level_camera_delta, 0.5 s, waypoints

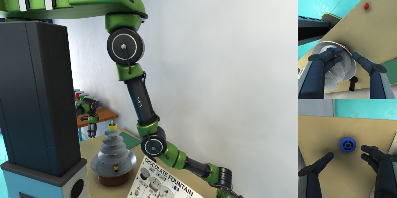R 373 742 643, 0 100 0, -66 0 -75, 65, tips 0 -42 145, 12 40 146, -12 40 147. L -376 570 1037, 3 97 -25, 1 25 97, 21, tips 0 20 145, 12 -19 146, -12 -18 146. Base. Camera 810, 1 28 96, 100 -2 0

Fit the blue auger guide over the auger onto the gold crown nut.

R503527497500500500493t500504500i500497500m500496500 L500500500500500500501t500500500i500500500m500500500 B500500500
